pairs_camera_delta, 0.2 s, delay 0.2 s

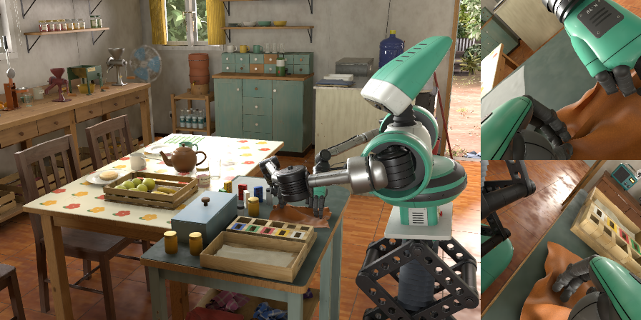R 311 206 1964, 1 95 30, -34 28 -90, 40, tips 15 14 125, 24 72 126, 6 66 126, -10 40 66, -21 39 60. L 163 176 1971, 3 96 29, -35 28 -89, 0, tips 18 -41 123, 22 -55 124, 7 -51 125, -10 -43 56, -22 -42 51. Base. Camera 1594, -2 -96 -29

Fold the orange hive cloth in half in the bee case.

R: position x=+1 y=+3 z=+3 rotation rx=+0.0 ry=+0.0 rz=-0.2 grip=-8 thumb thumb_x=+0 thumb_y=+2 thumb_z=+0 index index_x=+0 index_y=-2 index_z=-1 middle middle_x=+0 middle_y=-10 middle_z=+0 ring ring_x=+0 ring_y=+0 ring_z=+0 little little_x=+0 little_y=+0 little_z=+0 | L: position x=+0 y=+0 z=+1 thumb thumb_x=+2 thumb_y=-30 thumb_z=-16 index index_x=-2 index_y=+13 index_z=-6 middle middle_x=-2 middle_y=+18 middle_z=-11 ring ring_x=+0 ring_y=+0 ring_z=+0 little little_x=+1 little_y=+1 little_z=+0 | base forward=+0 left=+0 turn_left=+0.0
